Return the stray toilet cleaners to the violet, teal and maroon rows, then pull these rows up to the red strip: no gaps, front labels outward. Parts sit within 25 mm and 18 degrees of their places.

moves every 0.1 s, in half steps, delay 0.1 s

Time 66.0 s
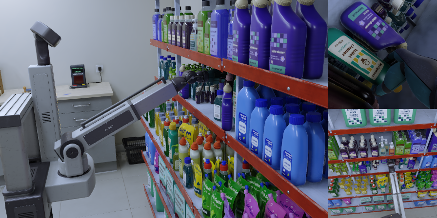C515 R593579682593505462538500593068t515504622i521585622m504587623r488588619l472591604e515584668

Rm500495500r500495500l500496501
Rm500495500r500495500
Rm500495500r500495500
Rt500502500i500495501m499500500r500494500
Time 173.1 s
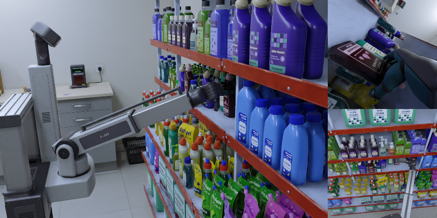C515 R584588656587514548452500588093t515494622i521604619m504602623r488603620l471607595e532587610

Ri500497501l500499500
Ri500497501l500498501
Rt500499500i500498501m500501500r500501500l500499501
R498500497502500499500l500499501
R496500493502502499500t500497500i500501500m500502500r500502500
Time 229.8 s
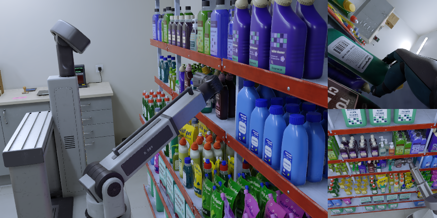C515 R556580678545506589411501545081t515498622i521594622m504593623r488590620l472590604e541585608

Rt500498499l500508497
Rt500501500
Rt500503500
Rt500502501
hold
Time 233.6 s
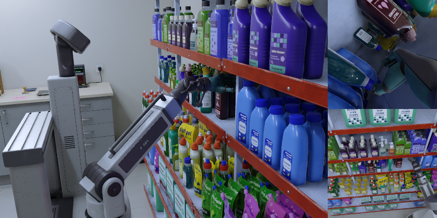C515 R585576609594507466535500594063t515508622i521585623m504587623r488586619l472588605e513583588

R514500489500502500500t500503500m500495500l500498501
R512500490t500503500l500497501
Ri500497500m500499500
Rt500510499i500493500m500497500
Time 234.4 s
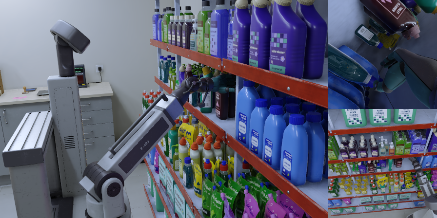C515 R587576607593507465535500594054t515513622i521582623m503583623r488583619l472585606e514583587

R522500479501504502500
R531500470l500499500
R536500467500504500500
R535500470
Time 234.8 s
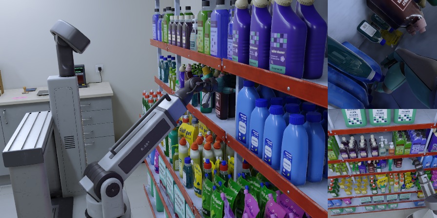C515 R593576602592507462538500593053t515513622i521582623m504582623r488583619l472583606e519583584

R530502476500500500500
R517502486
hold
hold
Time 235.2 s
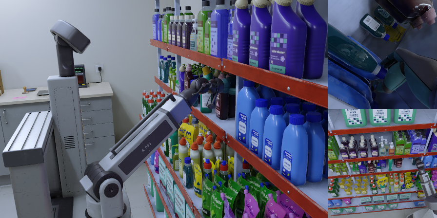C515 R596576599592507462538500593053t515514622i521582623m504581623r488582619l472584606e522583581

Rt500501500i500499500m500498500r500498500l500505499
Rt500504500i500496500m500495500r500495500l500502500
Rm500495500r500495500
Ri500496500m500495500r500495500l500497501
Rt500502500i500496500m500495500r500496500l500496501
Ri500495500m500495500r500496500l500496501
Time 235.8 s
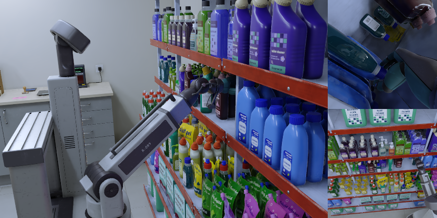C515 R596576599592507462538500593044t515517622i521577623m504575623r488576619l472584606e522583581

Ri500494500m500495500r500496500l500496501
Rt500502500i500494500m500495500r500496500l500497501
Rt500503500i500494500m500495500r500496500l500496501
Rt500504500i500494500m500495500r500496500l500495501
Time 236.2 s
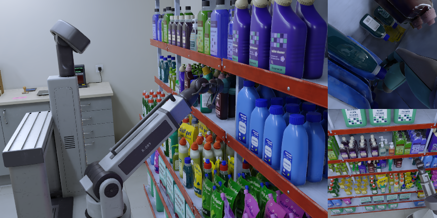C515 R596576599592507462538500593036t516519622i521571623m504569623r488572619l472580607e522583582

Rt499504500i500494500m500499500r500496500l500495501
Rt499505500i500493499r500496500l500495500
Rt500501500i500498500r500496500l500495500
Rt501511498i500492499m500495499r500494500l500493500
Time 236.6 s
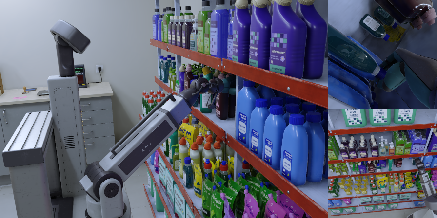C515 R596576599592507462538500593030t515522622i521566623m504568623r488567619l472573608e522583582

Rt502522494i499486497m501492498r500493500l500491500
Rt503530489i499480495m501490497l500491500
R502500496
R502494496t503530488i499479494m500488496r500497500l500495500
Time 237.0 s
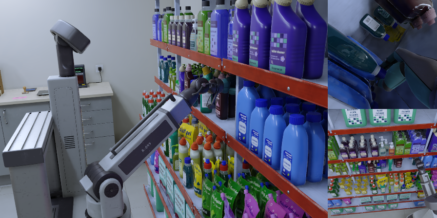C515 R596576599592507462538500593026t515525622i521566623m504566623r488560619l472562608e522583581

R503488498t503529489
hold
R502494499
hold
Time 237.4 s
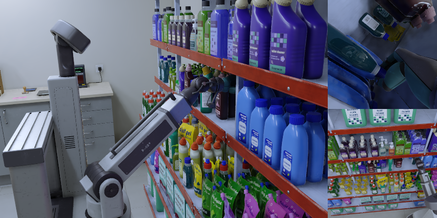C515 R596575599592507462538500593026t517524622i521566623m504565623r488558619l472560608e523582582

hold
R503494508500496500500
R505492523500492500500
R513492546502486499500
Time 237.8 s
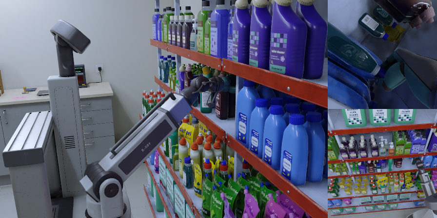C515 R597574601593507465535501594026t517524622i521565623m504565623r488558619l472559608e523581583

R521496565502482499500
R533498574500480500500t501530488m501490497
R545498573500480500500
R557498558
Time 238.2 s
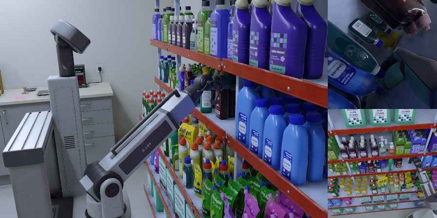C515 R602573616597507476524500597026t517524622i521566623m504565624r488558619l472559608e531580590

R565498541
R572498530500502500500
R575498523500506500500
R570496526
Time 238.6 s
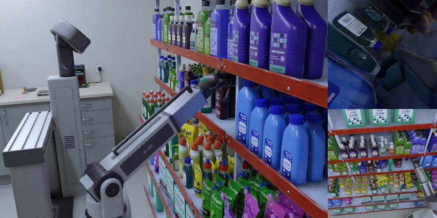C515 R617573626597507478522501597026t517525622i521566623m504565624r488558619l472559608e546578599

R559498533501502502500
R544498543501498502500
R530496550503494501500t500529488m500489495
R519498547503492501500
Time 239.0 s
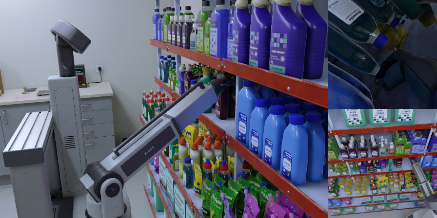C515 R629573636597509478522500598026t516525622i521566623m504565624r488558619l472559608e556577608

R512500537500492500500
R506506520
R500512504
R499508498
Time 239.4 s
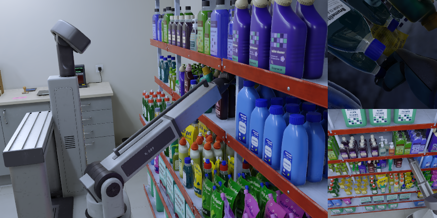C515 R631575642598508481519500598026t516524622i521566623m504565623r488558619l472559608e558579611

R501504497t500523492i500484496m501492497
Rt500508498i500495499m500497499
R501504497499500503500t501500500i501500500m501500500
Rt501499500i500501500m500500499r500501500l500501500
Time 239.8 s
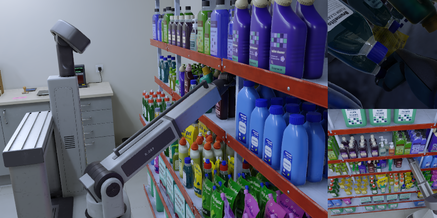C515 R631575642598508482518500598027t515524622i521567623m503566623r488558619l472559608e558579611

Rt501499500m500500499r500502500l500502500
Rt501499500m500501500
Rt501497500i500502500m500502500r500504500l500504500
R502500496t501495500i500507500m500507500r500509500l500509500
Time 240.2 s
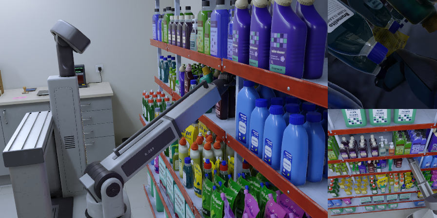C515 R631576642598509482518500598032t516522622i521569623m504568623r488560619l472562608e558579611

Rt500494500i500510499m500511499r500514500l500514500
Rt499496500i500510499m501511499l500513500
Rt499499500i500505499m501508499r500511500l501509499
Ri501500500m500502500l500506499
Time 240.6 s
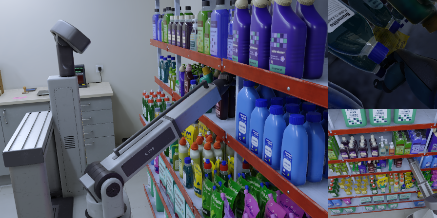C515 R631576642598509482518500598048t516517622i521580623m504580623r488573619l472576608e559579611

Ri500498500m500497500
Ri500498500
hold
hold
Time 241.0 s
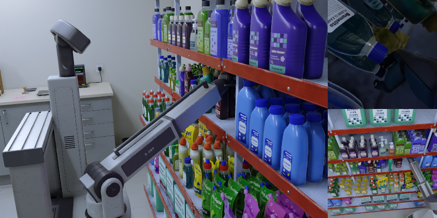C515 R631576642598509482518500598046t515517622i521578623m504579623r488578619l472580607e559579611

R471498500500498500500
R438498497500494500500
R418498484500492500500
R409500471500492500500
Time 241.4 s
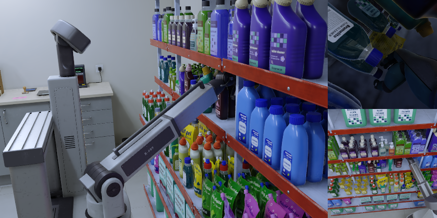C515 R619576641599509485515500599046t515517622i521578623m504578623r488578619l472580607e548579608

R407502463500494500500
R406500458501494502500
R406502458501494502500
R406502461500494500500
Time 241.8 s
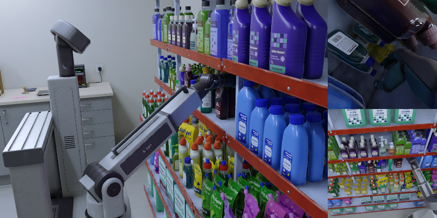C515 R600576634599509490510500599046t515517622i521578623m504578623r488578619l472580607e528581597

R405502471500494500500
R406500484
R410498508
R415494531498504501500
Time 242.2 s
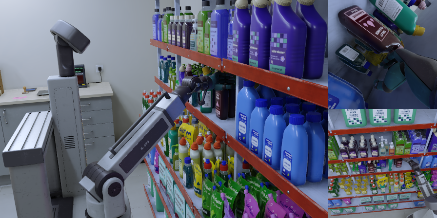C515 R578576630599508493507500600046t515517622i521578623m504578623r488578619l472580607e509583593

R424492552500508500500
R431492566501510502500
R439490578501510502500
R445490584500512500500
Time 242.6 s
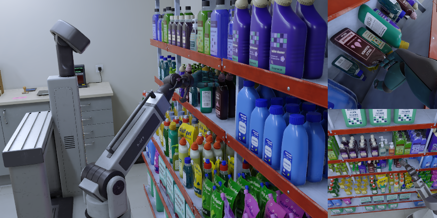C515 R559574645599509486514500599046t515517622i521578623m504578623r488578619l472580607e495581607

R447490584500514500500
R450488580500514500500
R456490572500512500500
R465492561500512500500t500498500i500501500m500501500r500502500l500502500
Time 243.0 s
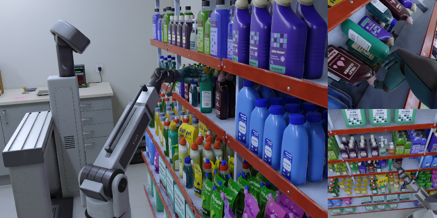C515 R548572661597509477523500597046t515517622i521578623m504578623r488578619l472580607e484578628

R479494542499510498500
R490496525499506498500i500502500m500502500r500502500
R496500517500504500500t500498500i500502500m500502500r500502500l500502500
R500500512500504500500
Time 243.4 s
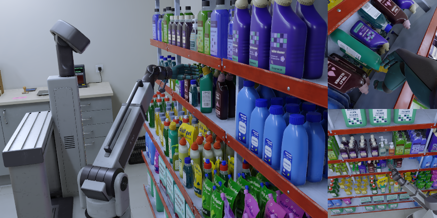C515 R543571669595508470530500595049t515516622i521579623m504579623r488580619l472582606e481577638

R502500506l500501500
hold
hold
hold
hold
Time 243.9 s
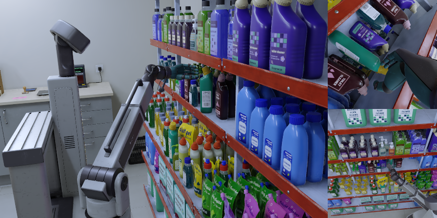C515 R543571671595508469531500595051t515514622i521580623m504581623r488581619l472583606e480577639

hold
R505500497
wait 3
B497502500
B488507500
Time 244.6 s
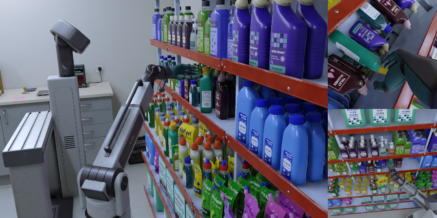C515 R543571671595508469531500595051t515514622i521580623m504581623r488581619l472583606e480577639

B477513500
B473516500
B478514500
B490507500
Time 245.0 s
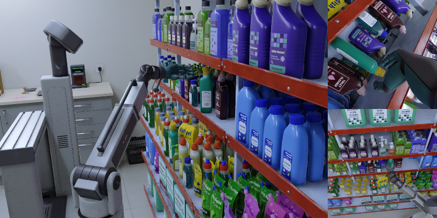C515 R532571674595508469531500595051t515514622i521580623m504581623r488581619l472583606e469577643

B498508500
B501518500
B501531500
B500541500
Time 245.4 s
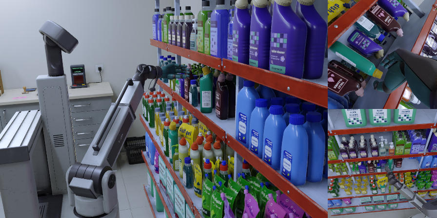C515 R530571681595508469531500595051t515514622i521580623m504581623r488581619l472583606e467577651

B500548500
B500550500
B500547500
B500540500
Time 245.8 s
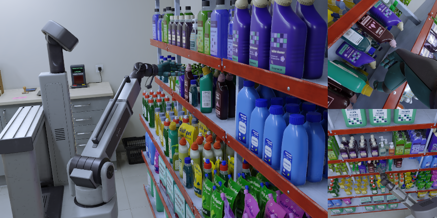C515 R525571701595508469531500595051t515514622i521580623m504581623r488581619l472583606e462577672

B500530500
B500517500
hold
hold
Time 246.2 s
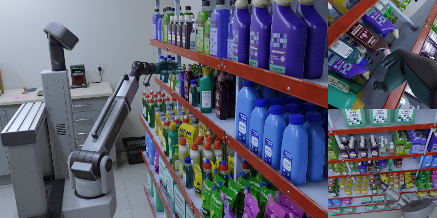C515 R523571712595508469531500595051t515514622i521580623m504581623r488581619l472583606e460577680

hold
hold
R505500497500508500500t500499500i500501500m500501500r500501500l500501500
R510500489500514500500i500502500
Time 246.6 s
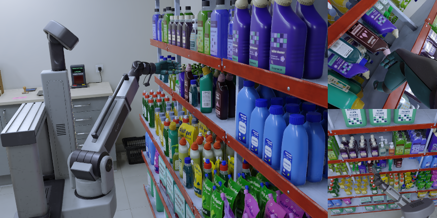C515 R523571711594508468532500595051t515514622i521580623m504581623r488581619l472583606e460577681

R510500489500514500500t500496500i500504500m500504500r500504500l500503499
R507500493500512500500t500499500i500501500m500501500r500501500l500501500
R508500490499516498500t500496500i500504500m500504500r500504500l500503499
R511500488499520498500t500496500i500504500m500504500r500504500l500504499
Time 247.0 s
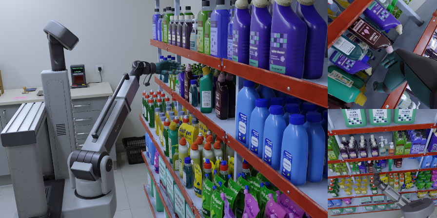C515 R524571709591508458542500591056t515512622i521583623m504583623r488584619l472585606e461577685

R516500485500526500500
R520500480500532500500
R521500477499536498500
R524498475499534498500t500499500m500501500
